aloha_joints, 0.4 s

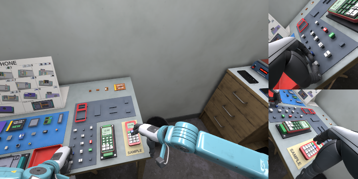R joints 51 25 -83 109 38 -51 33, 348 51 908, -11 14 -98, 57 82 6, 96, tips 15 -12 123, 21 106 124, 4 106 125. L joints -14 71 -55 133 -21 -72 112, 214 336 831, 1 0 -100, -89 -45 -1, 6, tips 18 -32 106, 18 -62 108, 7 -43 74. Torso joints 397. Base. Camera 119 22 1456, 68 19 -71, 27 -96 0
[-0.239, 1.245, -0.952, 2.314, -0.369, -1.259, 1.963, 0.06, 0.018, -0.032, 0.106, 0.018, -0.062, 0.108, 0.007, -0.043, 0.074, 0.891, 0.438, -1.445, 1.898, 0.667, -0.891, 0.578, 1.00, 0.015, -0.012, 0.123, 0.021, 0.106, 0.124, 0.004, 0.106, 0.125, 0.397, 0.000, 0.000, 0.000]

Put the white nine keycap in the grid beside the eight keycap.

[-0.239, 1.246, -0.951, 2.314, -0.369, -1.259, 1.963, 0.00, 0.018, -0.037, 0.106, 0.019, -0.055, 0.108, 0.007, -0.043, 0.074, 0.891, 0.438, -1.445, 1.898, 0.667, -0.891, 0.577, 1.00, 0.015, -0.012, 0.123, 0.021, 0.106, 0.124, 0.004, 0.106, 0.125, 0.397, 0.000, 0.000, 0.000]
